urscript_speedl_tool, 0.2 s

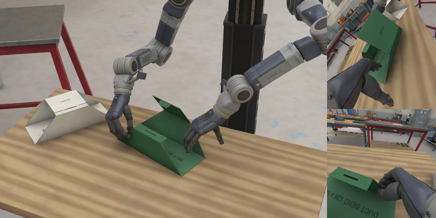R -141 1021 1346, 37 87 -33, -67 0 -75, 0, tips 15 42 124, 21 55 124, 3 55 125, -12 56 121, -28 55 109. L 110 1021 1292, 5 100 1, 100 -6 8, 96, tips 15 10 124, 21 -103 125, 2 -101 126, -13 -104 122, -28 -103 103. Base. Camera 1071, -1 56 83, 100 2 0

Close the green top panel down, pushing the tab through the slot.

speedl(in_tool([0.001, -0.002, -0.002, 0.00, 0.00, 0.00]), a=5) # right
rq_move(255) # right
set_thumb([0.000, 0.000, 0.000]) # right
set_index([0.000, 0.000, 0.000]) # right
set_middle([0.000, 0.000, 0.000]) # right
set_ring([0.000, 0.000, 0.000]) # right
set_little([0.000, 0.000, 0.000]) # right
speedl(in_tool([-0.018, -0.003, -0.090, 0.03, -0.01, -0.45]), a=5) # left
rq_move(0) # left
set_thumb([0.000, 0.000, 0.000]) # left
set_index([0.001, 0.008, 0.000]) # left
set_middle([0.004, 0.004, -0.005]) # left
set_ring([0.000, 0.006, 0.000]) # left
set_little([0.000, 0.006, 0.003]) # left
set_base([0.000, 0.000, 0.00])
